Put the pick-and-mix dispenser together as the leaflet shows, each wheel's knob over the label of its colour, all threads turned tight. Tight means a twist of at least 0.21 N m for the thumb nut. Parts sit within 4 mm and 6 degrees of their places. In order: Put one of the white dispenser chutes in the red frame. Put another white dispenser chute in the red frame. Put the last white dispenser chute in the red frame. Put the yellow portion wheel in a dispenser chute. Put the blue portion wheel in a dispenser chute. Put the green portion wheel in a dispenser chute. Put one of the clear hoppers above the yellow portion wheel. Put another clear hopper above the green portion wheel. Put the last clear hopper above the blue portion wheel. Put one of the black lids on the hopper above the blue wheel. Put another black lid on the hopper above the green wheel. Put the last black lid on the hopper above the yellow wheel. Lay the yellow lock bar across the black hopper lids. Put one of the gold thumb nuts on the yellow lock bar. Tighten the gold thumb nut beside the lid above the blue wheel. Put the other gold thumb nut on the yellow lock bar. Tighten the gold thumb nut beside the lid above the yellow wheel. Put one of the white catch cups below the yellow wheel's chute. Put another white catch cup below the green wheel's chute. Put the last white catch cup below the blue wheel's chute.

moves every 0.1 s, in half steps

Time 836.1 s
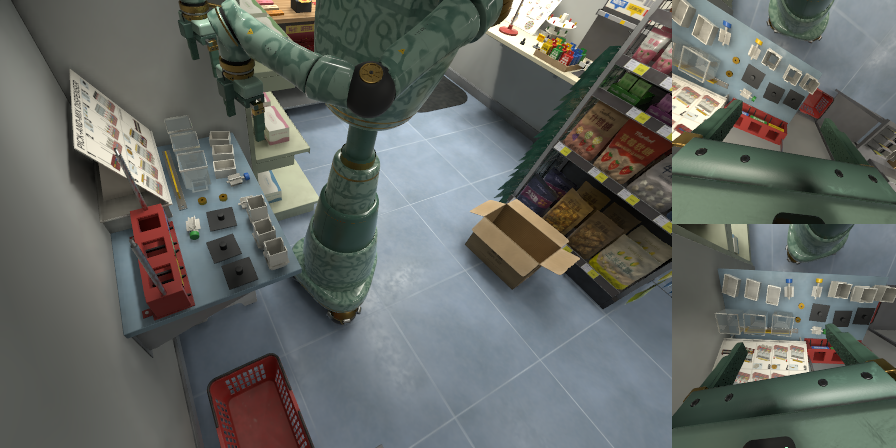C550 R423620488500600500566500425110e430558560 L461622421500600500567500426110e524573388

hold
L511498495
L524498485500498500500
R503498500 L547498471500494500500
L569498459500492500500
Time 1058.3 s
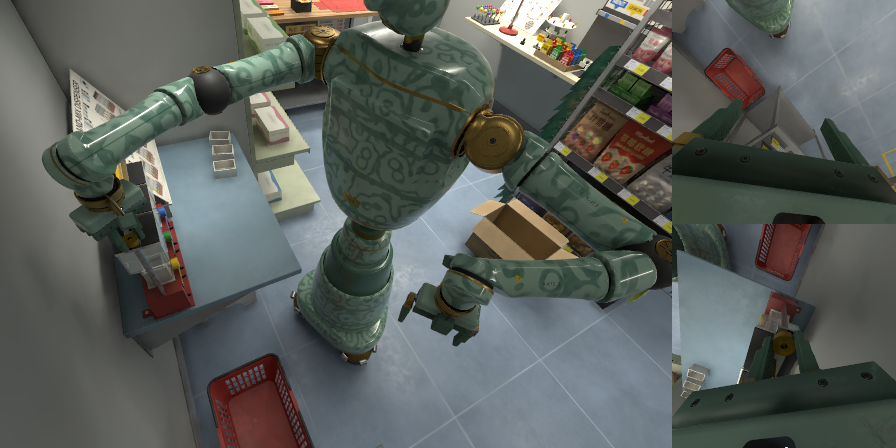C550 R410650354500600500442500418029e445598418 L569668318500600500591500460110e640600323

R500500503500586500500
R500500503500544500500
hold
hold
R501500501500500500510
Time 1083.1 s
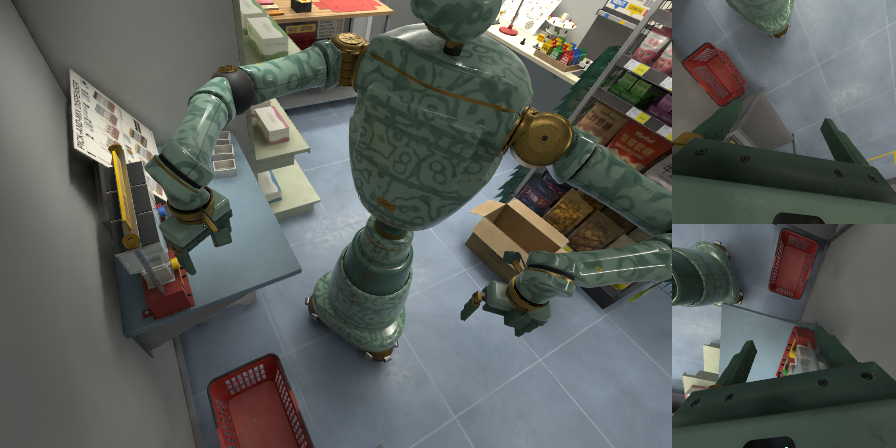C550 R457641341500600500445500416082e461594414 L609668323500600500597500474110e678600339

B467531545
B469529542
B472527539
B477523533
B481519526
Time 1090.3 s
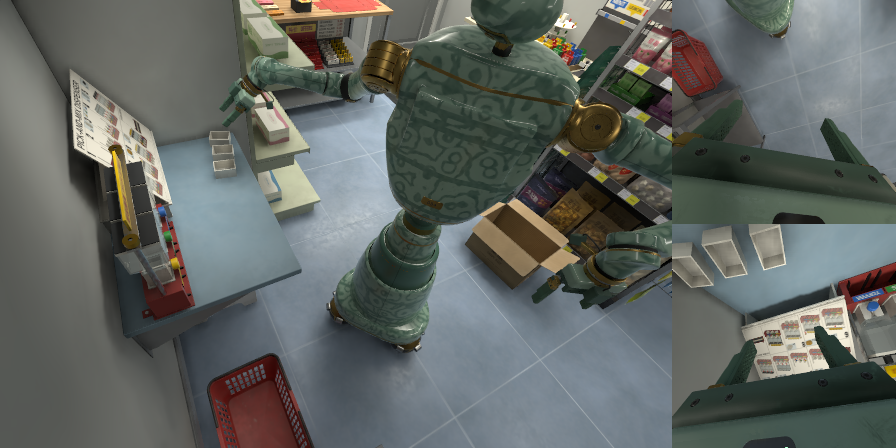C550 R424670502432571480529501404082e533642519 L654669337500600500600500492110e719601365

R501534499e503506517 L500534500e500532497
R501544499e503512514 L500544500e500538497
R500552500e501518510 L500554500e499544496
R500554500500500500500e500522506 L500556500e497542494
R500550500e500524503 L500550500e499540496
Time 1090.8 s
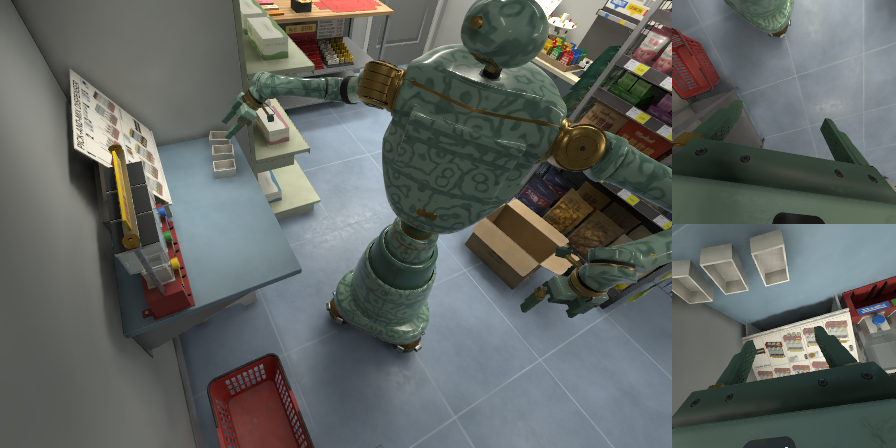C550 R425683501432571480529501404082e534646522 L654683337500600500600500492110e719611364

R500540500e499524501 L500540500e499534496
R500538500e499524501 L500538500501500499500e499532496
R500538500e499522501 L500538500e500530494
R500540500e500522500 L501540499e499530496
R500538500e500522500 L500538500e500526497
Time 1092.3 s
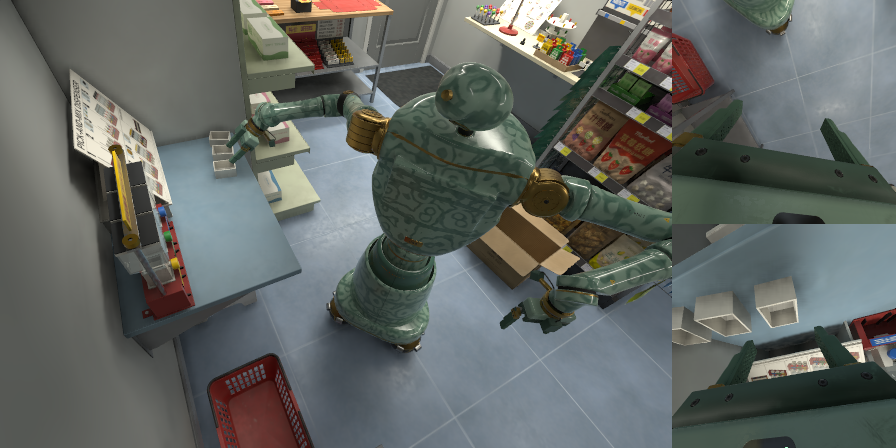C550 R424708501432571480529501404082e533659522 L654708337500600500600500492110e718629360

hold
hold
hold
R500512500e497516494
R500522500e502528490
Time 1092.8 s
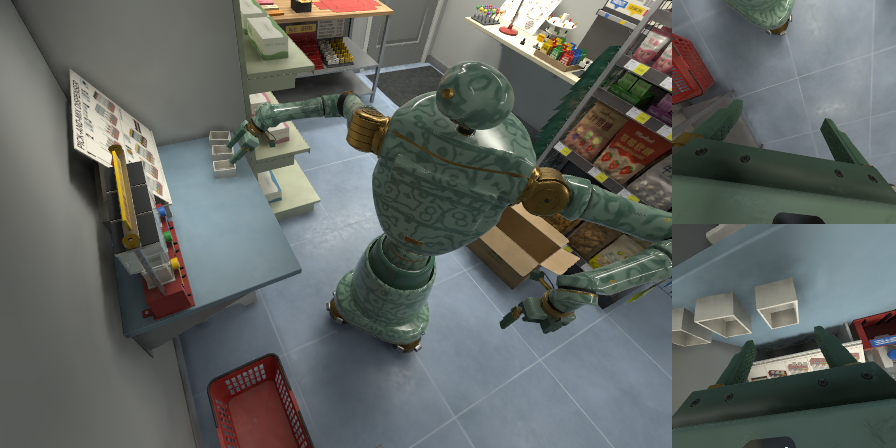C550 R425710502432571480529501404082e533660522 L654708337500600500600500492110e718629360

R499528499e503544483
R499528499e503548480
R500522500e505542482
R501516501499502499500e503530486
hold
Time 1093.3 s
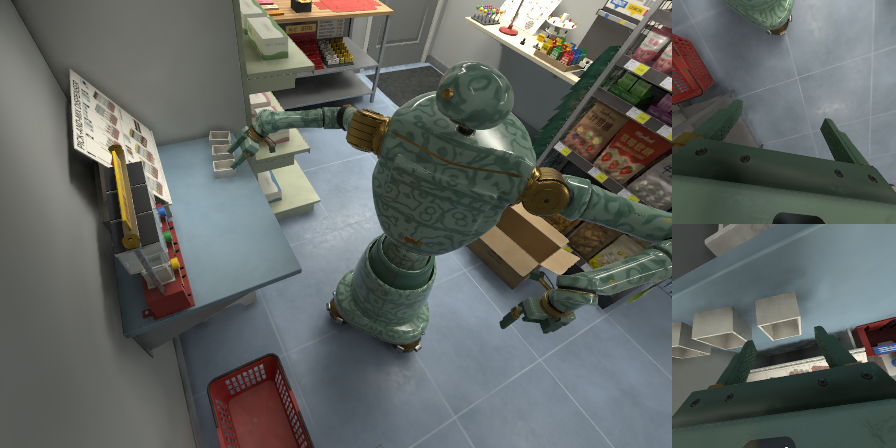C550 R424715501432571480528500404082e534670517 L654708337500600500600500492110e718629360

R500502500500500500500
hold
R500500500
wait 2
R499514501
R500528503
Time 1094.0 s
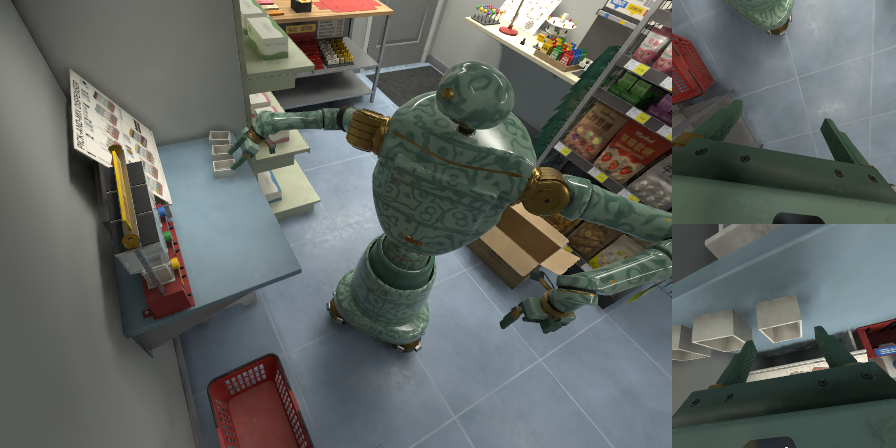C550 R424717502432571480529500404082e534671517 L654708337500600500600500492110e718629360

R499538501
R499538501
R500532500
R501522501
R500510500
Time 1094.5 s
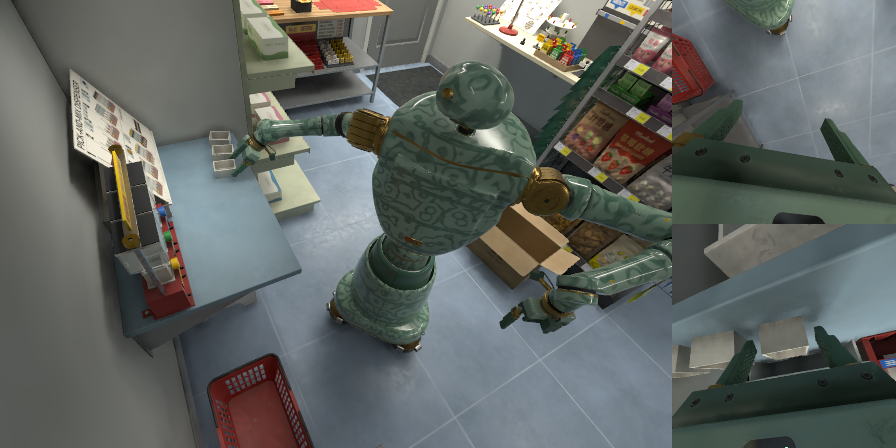C550 R424725502432571480529500404082e533675514 L654708337500600500600500492110e718629360

R500504500
hold
hold
R501500501500500500460
R501500501500500500460
R500500500500500500460
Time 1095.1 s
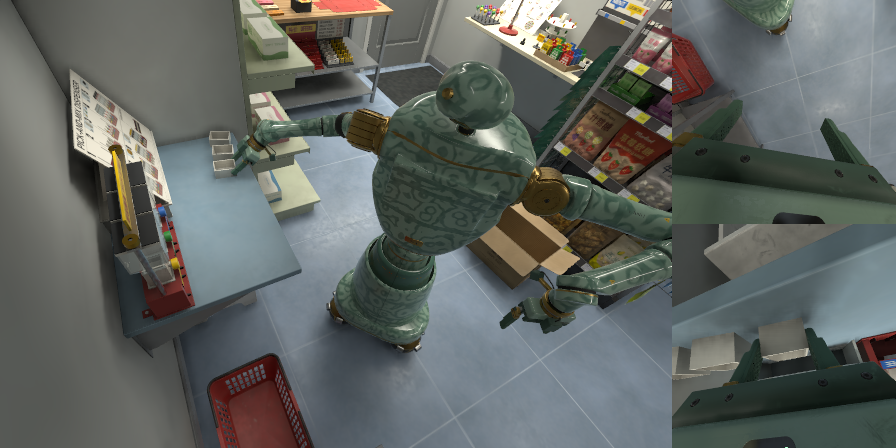C550 R424726502432571480529500404058e533675514 L654708337500600500600500492110e718629360

R500498500500500500490
R500496500500500500490
R500482500500500500490
R501466496
R503460475
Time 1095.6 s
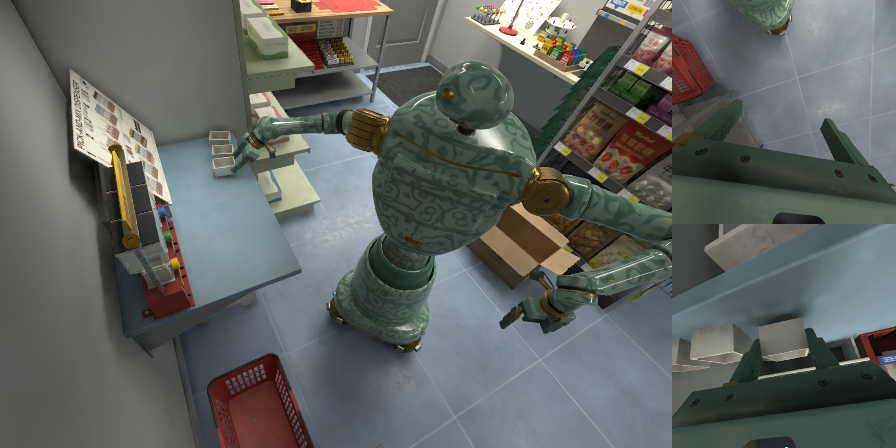C550 R424721501432571480528500404058e533673515 L654708337500600500600500492110e718629360

R504462449499498501500
R505478419499496501500e499512493
R509494400500494500500e493530482
R509502391
R509504391500496500500
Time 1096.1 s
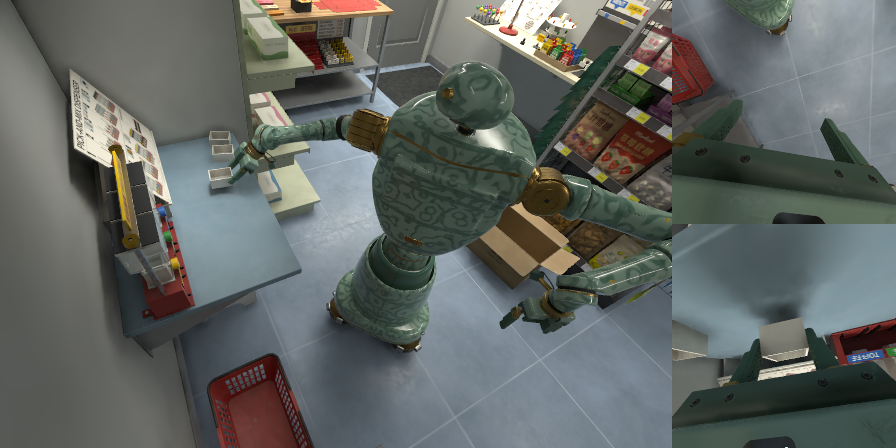C550 R426718478433571478531501405058e533677513 L654708337500600500600500492110e718629360

R509504391499494501500
R509504391
R509504391499494499500
R509502391499494499500
R509504391500494500500
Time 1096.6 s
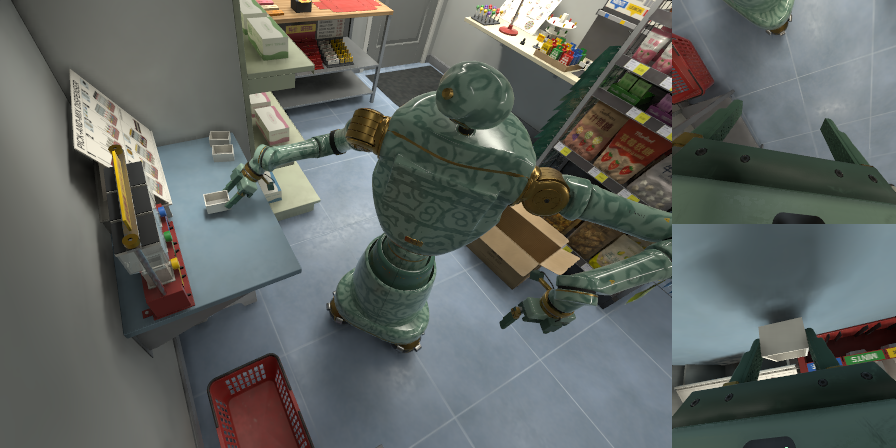C550 R428719449434570475536500407058e526687504 L654708337500600500600500492110e718629360

R509504391500496500500
R509504391500496500500e467544437
R510502393500496500500
R510502393500494500500
R510502390
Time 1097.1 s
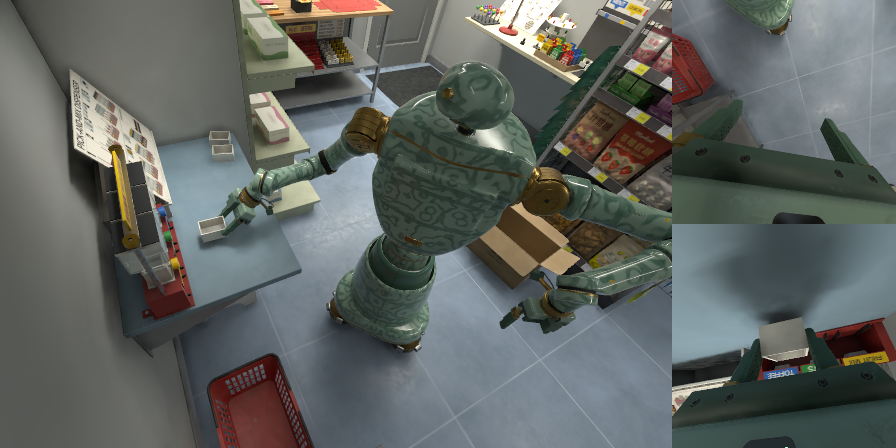C550 R431720420435571473539501408058e517698487 L654708337500600500600500492110e718629360

R510504393499496499500
R509504391499494499500
R509504394499494501500
R509504397499496501500
R510502410500496500500
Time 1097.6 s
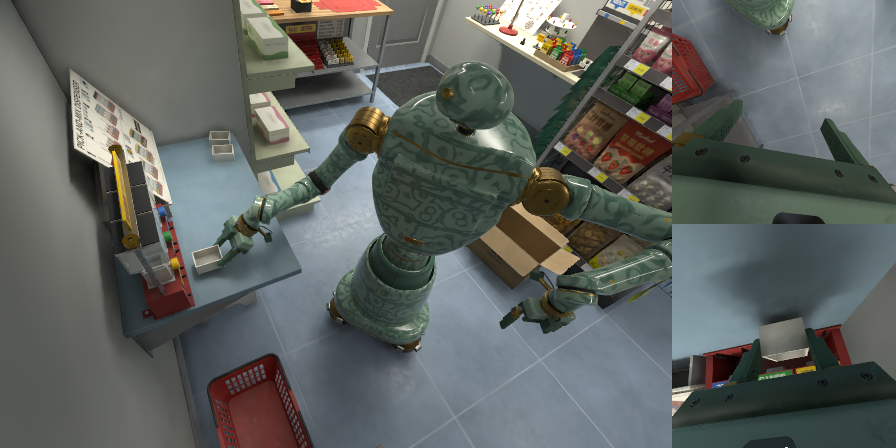C550 R433722392436570470542500409058e510704466 L654708337500600500600500492110e718629360

R508500428500496500500
R505500453
R503500472
R502500487
R500500494
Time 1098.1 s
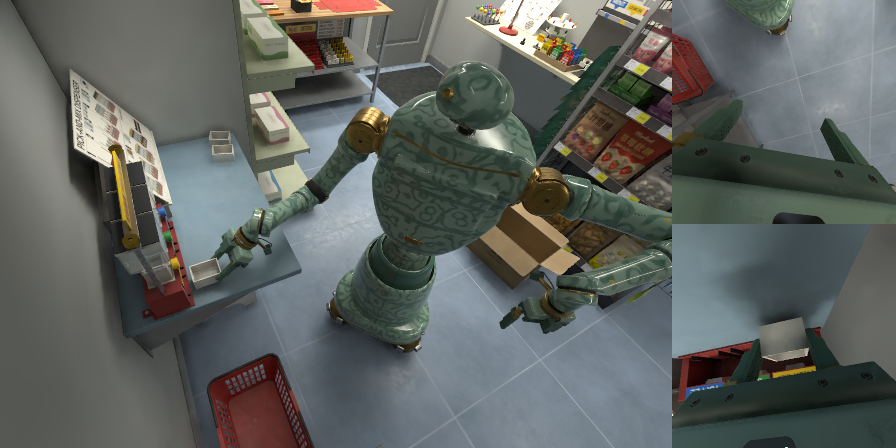C550 R434722383436570469544500410058e508706456 L654708337500600500600500492110e718629360

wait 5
R501498501
hold
hold
hold
R490506496
R480510491
